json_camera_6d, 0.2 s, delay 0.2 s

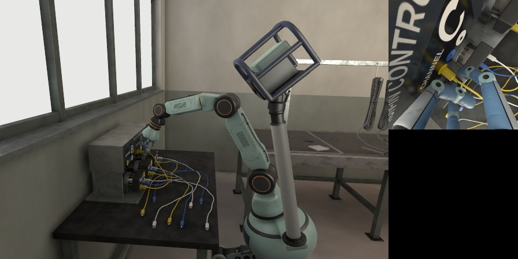R -278 120 1291, -46 86 23, 89 46 6, 29, tips 0 29 102, 17 9 147, -17 9 147. Base. Camera 599, 3 -97 -24
{"arm": {"position": [-0.278, 0.120, 1.291], "rotation": [0.057, -0.232, 0.971, 0.888, 0.456, 0.056], "gripper": 0.029, "thumb": [0.000, 0.029, 0.102], "index": [0.017, 0.009, 0.147], "middle": [-0.017, 0.009, 0.147]}, "base": [0.000, 0.000, 0.000]}

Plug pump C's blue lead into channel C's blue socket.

{"arm": {"position": [-0.273, 0.113, 1.289], "rotation": [0.057, -0.232, 0.971, 0.888, 0.456, 0.056], "gripper": 0.029, "thumb": [0.000, 0.029, 0.102], "index": [0.017, 0.009, 0.146], "middle": [-0.017, 0.009, 0.147]}, "base": [0.000, 0.000, 0.000]}
